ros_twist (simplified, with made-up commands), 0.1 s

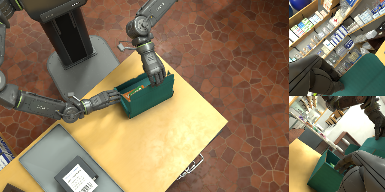R 494 -1 60, 0 56 -83, 10 82 56, 53, tips 12 7 105, 18 71 105, 3 73 105, -10 72 102, -22 72 93. L 593 135 253, 42 -6 -90, -90 12 -43, 0, tips 13 -35 105, 16 -46 106, 2 -45 105, -10 -45 103, -23 -45 92. Base. Camera 914 -105 1184, -30 19 -94, 52 86 1

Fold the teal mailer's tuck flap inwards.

right_twist: {linear: {x: 0.000, y: 0.000, z: 0.000}, angular: {x: 0.00, y: 0.00, z: 0.00}}
right_gripper: {position: 0.038}
right_thumb: {thumb_x: 0.000, thumb_y: 0.000, thumb_z: 0.000}
right_index: {index_x: 0.000, index_y: 0.000, index_z: 0.000}
right_middle: {middle_x: 0.000, middle_y: 0.000, middle_z: 0.000}
right_ring: {ring_x: 0.000, ring_y: 0.000, ring_z: 0.000}
right_little: {little_x: 0.000, little_y: 0.000, little_z: 0.000}
left_twist: {linear: {x: -0.017, y: 0.000, z: -0.007}, angular: {x: -0.06, y: -0.55, z: -0.01}}
left_gripper: {position: 0.000}
left_thumb: {thumb_x: 0.000, thumb_y: 0.000, thumb_z: 0.000}
left_index: {index_x: 0.000, index_y: 0.000, index_z: 0.000}
left_middle: {middle_x: 0.000, middle_y: 0.000, middle_z: 0.000}
left_ring: {ring_x: 0.000, ring_y: 0.000, ring_z: 0.000}
left_little: {little_x: 0.000, little_y: 0.000, little_z: 0.000}
cmd_vel: {linear: {x: 0.000, y: 0.000}, angular: {z: 0.00}}
